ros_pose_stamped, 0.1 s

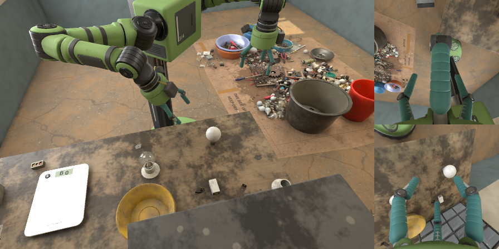R 329 -376 178, 31 33 -89, 32 84 43, 78. L 474 -50 209, 0 0 -100, 0 -100 0, 102. Camera 643 -770 669, -39 55 -74, 84 54 -4
right_pose: {position: {x: 0.3290, y: -0.3759, z: 0.1776}, orientation: {x: 0.197, y: 0.952, z: 0.201, w: 0.123}}
right_gripper: {position: 0.0779}
left_pose: {position: {x: 0.4743, y: -0.0504, z: 0.2092}, orientation: {x: 1.000, y: 0.001, z: 0.000, w: 0.000}}
left_gripper: {position: 0.1020}

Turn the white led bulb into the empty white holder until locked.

right_pose: {position: {x: 0.3776, y: -0.3583, z: 0.1236}, orientation: {x: 0.300, y: 0.875, z: 0.343, w: 0.164}}
left_pose: {position: {x: 0.4746, y: -0.0506, z: 0.2089}, orientation: {x: 1.000, y: 0.001, z: 0.000, w: 0.000}}
